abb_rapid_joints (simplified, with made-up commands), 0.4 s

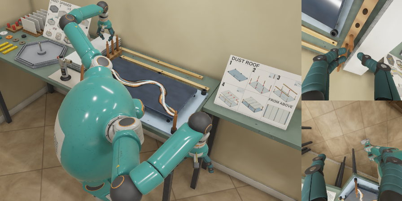R joints 108 134 -65 127 -57 107 45, 216 -442 1135, 0 0 -100, -93 37 0, 126, tips 0 -75 146, 12 74 147, -12 74 147. L joints 86 135 -90 83 -71 75 120, 206 749 1044, 8 17 -98, -89 46 0, 26, tips 0 22 146, 12 -21 147, -12 -21 146. Torso joints 458. Base. Camera -171 -968 2000, 29 70 -65, 93 -36 3
T_ROB_R: MoveAbsJ [107.7,134.3,-65.4,127.1,-56.8,107.5,44.9], v10, fine, tool0;
T_ROB_R: g_MoveTo 126.1;
T_ROB_R: Set_thumb [0.0,-74.8,145.7];
T_ROB_R: Set_index [11.5,74.1,146.7];
T_ROB_R: Set_middle [-11.5,73.8,146.5];
T_ROB_L: MoveAbsJ [85.9,134.6,-89.9,82.8,-70.7,75.2,119.5], v10, fine, tool0;
T_ROB_L: g_MoveTo 25.7;
T_ROB_L: Set_thumb [0.0,21.9,145.7];
T_ROB_L: Set_index [11.5,-20.7,146.7];
T_ROB_L: Set_middle [-11.5,-21.0,146.2];
Set_torso [458.2];
Set_base [0.0,0.0,0.0];

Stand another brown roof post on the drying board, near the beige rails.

T_ROB_R: Set_index [11.5,74.2,146.4];
T_ROB_R: Set_middle [-11.5,73.1,146.5];
T_ROB_L: MoveAbsJ [84.9,133.2,-96.2,84.2,-69.6,67.7,120.3], v150, fine, tool0;
T_ROB_L: g_MoveTo 26.0;
T_ROB_L: Set_thumb [0.0,21.3,145.8];
T_ROB_L: Set_index [11.5,-21.1,146.8];
T_ROB_L: Set_middle [-11.5,-20.2,146.1];
Set_base [-0.1,0.0,0.0];
